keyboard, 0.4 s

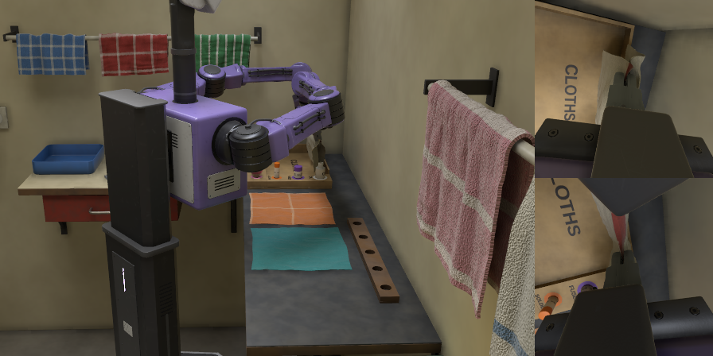R 179 583 2028, 24 93 29, 96 -26 4, 2. L 171 583 2213, 24 93 29, 96 -26 4, 2. Base. Camera 735, 0 34 94, 100 -1 0

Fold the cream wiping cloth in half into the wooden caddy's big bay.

R> a9 f12 w2 x1 L> a10 f13 x2
